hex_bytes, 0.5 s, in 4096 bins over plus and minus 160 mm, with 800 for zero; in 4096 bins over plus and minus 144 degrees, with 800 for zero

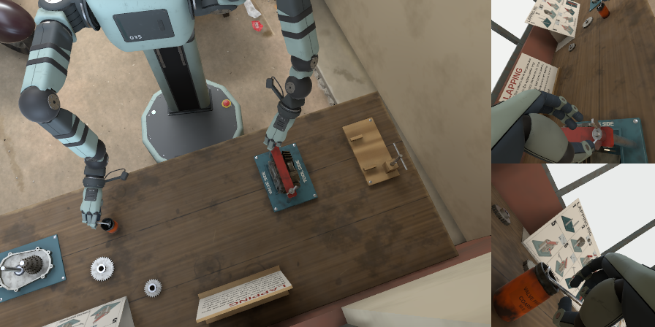R -489 1273 217, -14 75 -65, 5 -64 -76, 8, tips 15 25 91, 15 54 91, 5 36 62, -8 34 55. L 59 1155 449, 1 100 0, 50 -1 87, 25, tips 12 -20 104, 20 -59 105, 5 -58 105, -9 -34 55. Base. Camera 1335, -2 95 31, 100 2 0

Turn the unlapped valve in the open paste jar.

7FC7EF808907815871E6A800800800800800800800800800800800800800800800800800800AFA800800800800800800800800800800800800800800800
